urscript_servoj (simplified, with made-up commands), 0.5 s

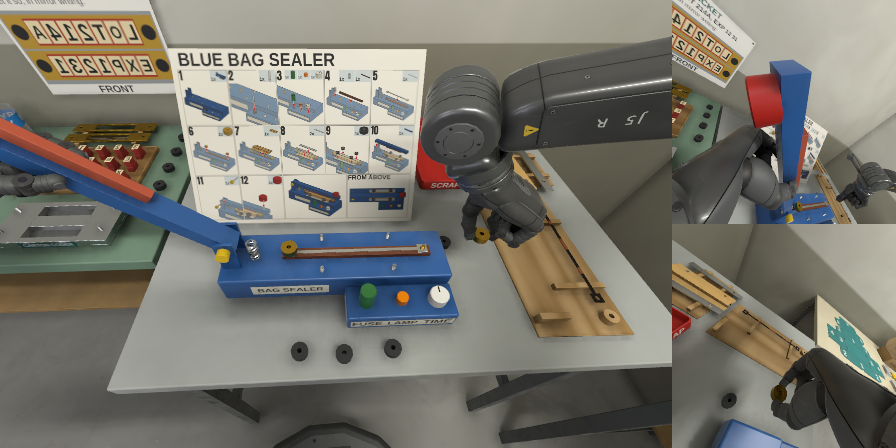R joints 137 36 -123 117 -77 106 -15, 418 -249 105, 0 0 -100, -12 -99 0, 8, tips 15 30 124, 16 64 125, 7 44 66, -10 41 58, -21 40 53. L joints 98 97 -84 117 164 -36 11, 432 270 243, -3 -99 -17, -100 3 0, 16, tips 15 -25 124, 15 -66 126, 6 -45 62, -10 -43 55, -22 -41 51. Torso joints 173. Base. Head -4 40. Camera 166 -4 448, 64 -6 -77, -7 -100 1
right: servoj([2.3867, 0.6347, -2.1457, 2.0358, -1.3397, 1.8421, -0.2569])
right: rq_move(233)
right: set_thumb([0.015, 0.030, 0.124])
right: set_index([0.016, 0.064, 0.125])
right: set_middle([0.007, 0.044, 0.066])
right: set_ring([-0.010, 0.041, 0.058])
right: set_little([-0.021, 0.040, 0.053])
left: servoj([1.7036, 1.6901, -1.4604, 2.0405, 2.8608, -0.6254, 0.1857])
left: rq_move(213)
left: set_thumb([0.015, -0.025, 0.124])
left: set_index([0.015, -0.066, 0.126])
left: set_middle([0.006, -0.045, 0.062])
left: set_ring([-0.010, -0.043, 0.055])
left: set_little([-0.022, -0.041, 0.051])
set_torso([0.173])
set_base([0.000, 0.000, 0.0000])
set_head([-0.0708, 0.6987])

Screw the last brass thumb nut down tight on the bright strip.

right: servoj([2.4285, 0.7844, -2.0430, 2.3635, -1.7911, 1.5795, -1.0515])
right: rq_move(255)
right: set_thumb([0.016, 0.041, 0.121])
right: set_index([0.017, 0.053, 0.122])
right: set_middle([0.007, 0.045, 0.063])
right: set_ring([-0.011, 0.042, 0.056])
right: set_little([-0.021, 0.041, 0.051])
left: servoj([1.7038, 1.6894, -1.4574, 2.0405, 2.8570, -0.6257, 0.1923])
left: rq_move(252)
left: set_thumb([0.018, -0.040, 0.120])
left: set_index([0.017, -0.051, 0.122])
left: set_little([-0.021, -0.041, 0.051])
set_base([0.000, 0.000, -0.0001])
